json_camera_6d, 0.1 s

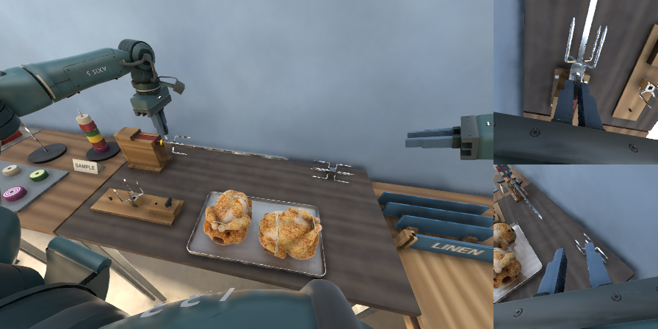R 388 -59 440, -69 -3 73, 64 -51 58, 26. L -265 -109 595, 0 74 67, -22 65 -72, 8. Base. Camera 476, 0 -75 -67
{"right": {"position": [0.388, -0.059, 0.440], "rotation": [-0.352, -0.859, -0.371, 0.636, -0.511, 0.578], "gripper": 0.026}, "left": {"position": [-0.265, -0.109, 0.595], "rotation": [0.976, 0.150, -0.159, -0.219, 0.653, -0.725], "gripper": 0.008}, "base": [0.000, 0.000, 0.000]}

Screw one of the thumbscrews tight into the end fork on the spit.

{"right": {"position": [0.388, -0.059, 0.440], "rotation": [-0.352, -0.859, -0.371, 0.636, -0.511, 0.578], "gripper": 0.026}, "left": {"position": [-0.265, -0.109, 0.595], "rotation": [0.976, 0.150, -0.158, -0.217, 0.654, -0.724], "gripper": 0.020}, "base": [0.000, 0.000, 0.000]}
